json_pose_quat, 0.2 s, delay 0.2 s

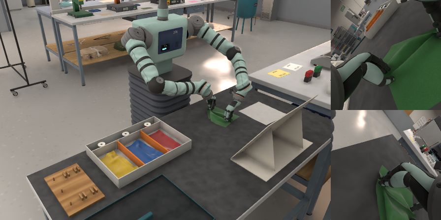R 349 90 18, -1 0 -100, -1 100 0, 0, tips 12 41 104, 19 38 104, 4 45 107. L 494 87 12, 0 -1 -100, -8 100 -1, 17, tips 14 -24 104, 17 -54 105, 3 -53 105. Base. Camera 1298 -1072 856, -66 56 -50, 65 76 0
{"right": {"position": [0.349, 0.090, 0.018], "rotation": [0.003, 0.004, -1.000, 0.002], "gripper": 0.000, "thumb": [0.012, 0.041, 0.104], "index": [0.019, 0.038, 0.104], "middle": [0.004, 0.045, 0.107]}, "left": {"position": [0.494, 0.087, 0.012], "rotation": [0.000, 0.041, -0.999, 0.004], "gripper": 0.017, "thumb": [0.014, -0.024, 0.104], "index": [0.017, -0.054, 0.105], "middle": [0.003, -0.053, 0.105]}, "base": [0.000, 0.000, 0.000]}

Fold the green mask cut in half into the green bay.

{"right": {"thumb": [0.015, 0.060, 0.096], "index": [0.016, 0.029, 0.099], "middle": [0.004, 0.033, 0.101]}, "left": {"position": [0.494, 0.088, 0.010], "rotation": [0.001, 0.041, -0.999, -0.011], "gripper": 0.016, "thumb": [0.015, -0.024, 0.104], "index": [0.018, -0.054, 0.105]}}
